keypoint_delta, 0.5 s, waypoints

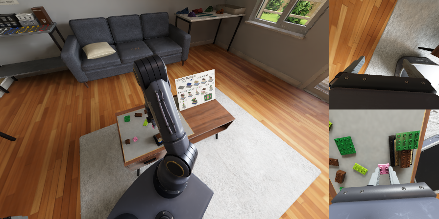R -76 708 434, -1 100 1, 46 1 -89, 24. L -625 647 -107, 0 100 0, 66 0 75, 110. Base. Head -49 50. Camera 1244, 0 77 64, 100 0 0

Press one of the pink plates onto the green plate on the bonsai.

R589505466511500477489500520 L500500500 B500500500
